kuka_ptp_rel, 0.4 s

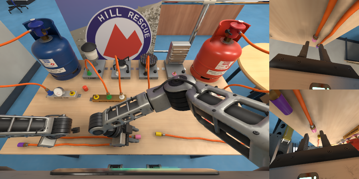R joints 60 -14 -118 78 73 -105 14, 239 -6 781, 0 -63 -78, 100 0 -1, 38. L joints 52 61 -114 115 29 -99 -12, 238 415 781, 1 74 -68, -100 1 0, 34. Torso joints 461. Base. Head 0 54. Camera 113 0 1324, 58 0 -81, 0 -100 0

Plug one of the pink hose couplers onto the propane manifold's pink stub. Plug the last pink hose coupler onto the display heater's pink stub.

R: PTP_REL {A1 -2.40, A2 -0.62, A3 -1.61, A4 -4.03, A5 -1.84, A6 2.45, A7 -1.82}
R: GRIP(26.1)
L: PTP_REL {A1 -2.24, A2 -2.71, A3 -0.11, A4 -4.82, A5 -0.63, A6 2.40, A7 0.74}
L: GRIP(25.9)
